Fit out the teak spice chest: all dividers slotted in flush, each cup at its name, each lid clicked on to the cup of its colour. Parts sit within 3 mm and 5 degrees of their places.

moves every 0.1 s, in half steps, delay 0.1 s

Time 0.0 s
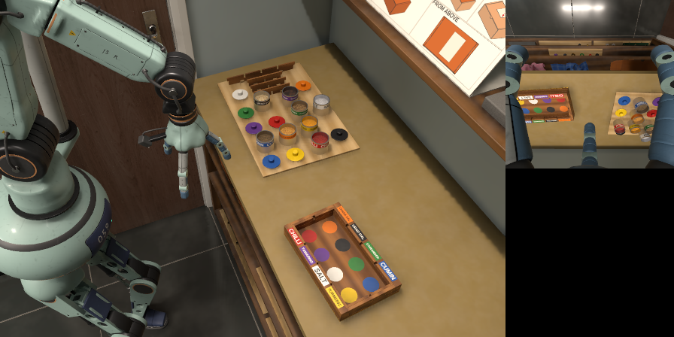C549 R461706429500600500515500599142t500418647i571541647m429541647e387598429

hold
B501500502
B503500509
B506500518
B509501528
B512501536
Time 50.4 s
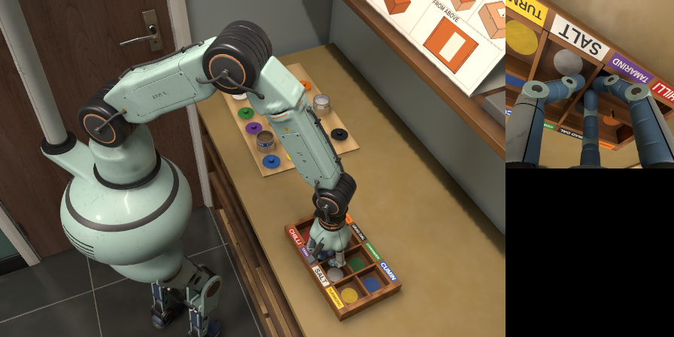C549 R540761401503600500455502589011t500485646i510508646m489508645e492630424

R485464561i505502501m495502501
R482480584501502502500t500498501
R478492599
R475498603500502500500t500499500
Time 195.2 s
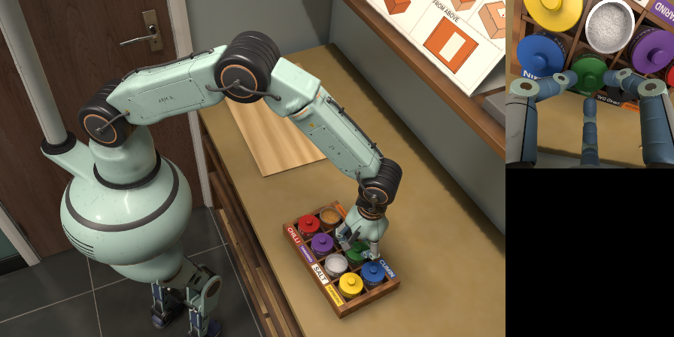C549 R558750403497600505463494593034t500476646i521513646m478513646e495635425

R490492592i498499500m503498500
R487502600t500503499i496498498m504498499
R488506601t500501500i499500500m502499500
R488508603499502498500t500503499i496498498m503498498
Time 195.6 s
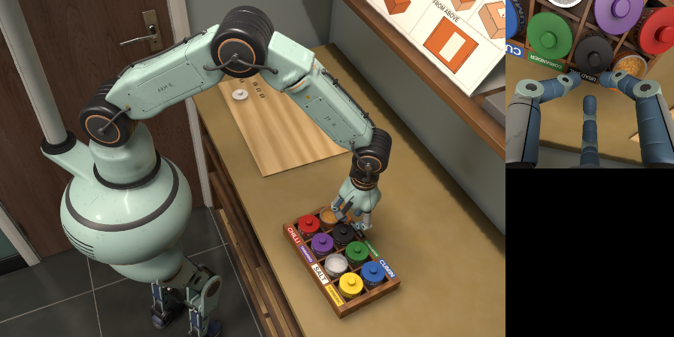C549 R556747422497600504464495593025t500480646i517510646m482511646e494629436

R487508606t500498501i502501501m499501501
R487508606t500502499i497498499m503498499
R488508601t500505498i493496497m507496497
R488508603t500499501i502501501m498501501
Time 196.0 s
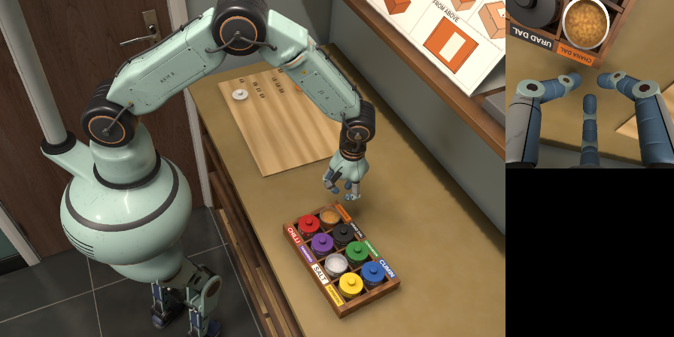C549 R553749445498600503464497593022t500481646i516509646m483510646e493626448

R488508603500502500500i504502502m497502502
R487508604
R487508604i502501501
R488508603500500500500
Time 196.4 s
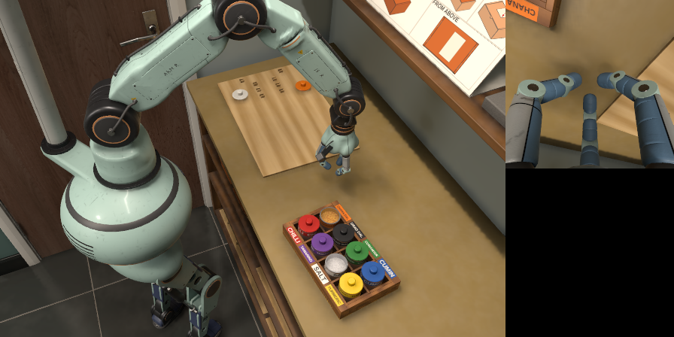C549 R550751468498600503465497594023t500480647i517510646m483510646e492626461

R488508603
R487508604499502498500
R487508606
R487508606
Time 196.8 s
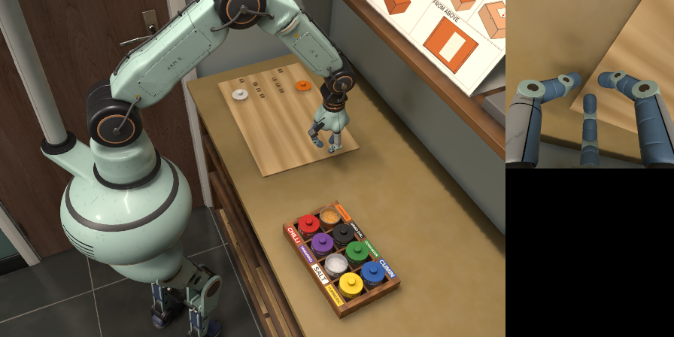C549 R547753491499600502466498594024t500480647i517510647m483510646e490628473

R488508603
R488506601
R487508604500502500500
R487508606
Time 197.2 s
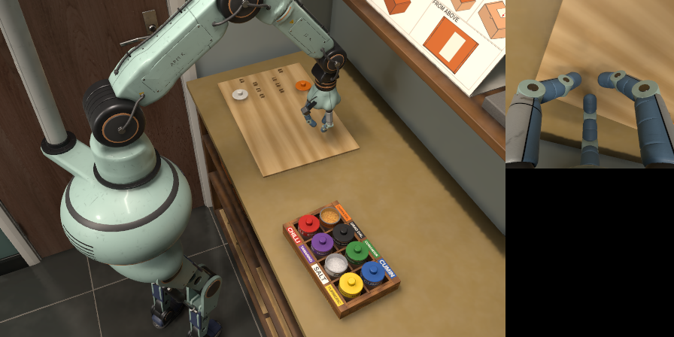C549 R545754514499600501466498594024t500480647i517510647m483510646e488633486

R488508603
R488508603
R488508603499502498500
R488508603
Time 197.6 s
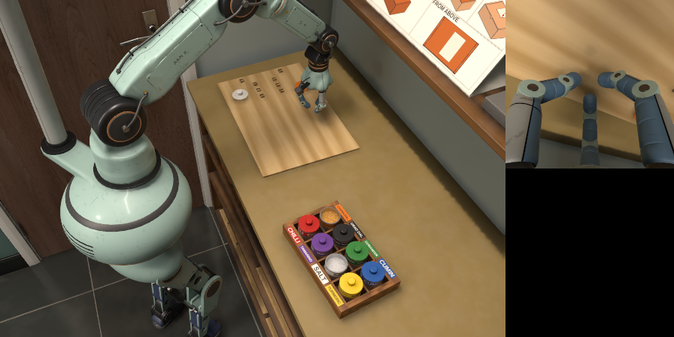C549 R542756537499600501467499594024t500480647i517510647m483510646e486640498

R487508604
R487510604
R488510601
R489510594
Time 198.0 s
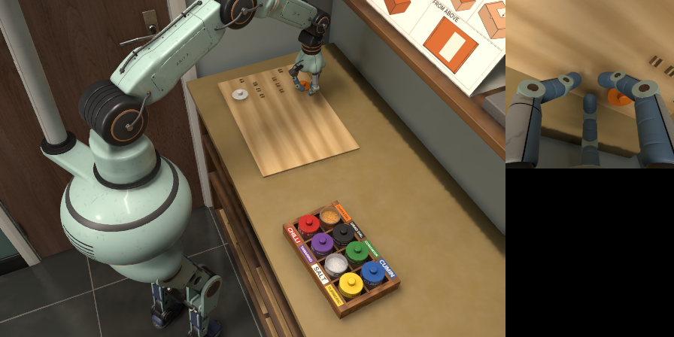C549 R539757560499600500468500595024t500480647i517510647m483510646e483653509

R492518571499502498500
R495524544
R498516520502500499500
hold
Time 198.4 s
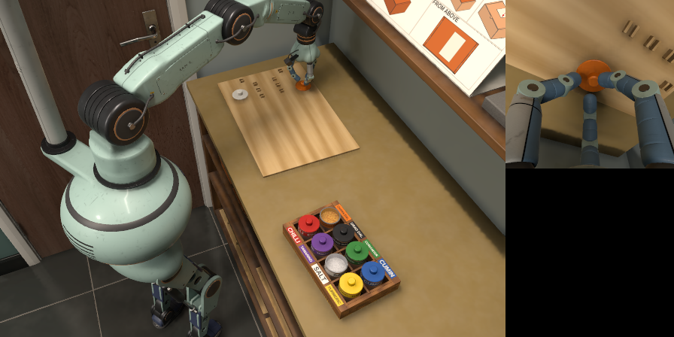C549 R537761576500600499469501595024t500480647i517510647m483510646e481669517

hold
hold
R501512502
R501524502t500506500i496498500m504497500
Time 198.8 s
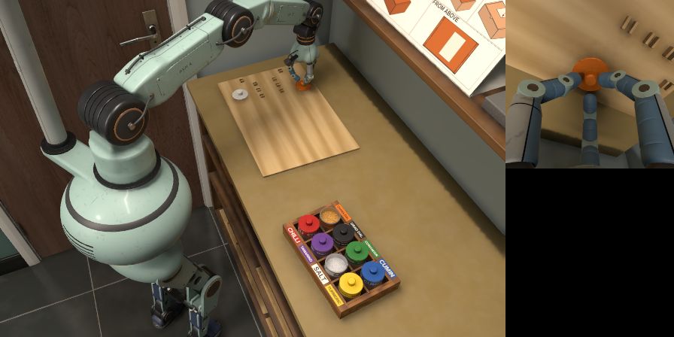C549 R537762577500600500468500595024t500480647i517510647m483510646e481670517

R501526502
R500518500t500506500i496497500m504497500
R500512500t500506500i495497500m504497500
R500506500t500504498i495497498m505497498
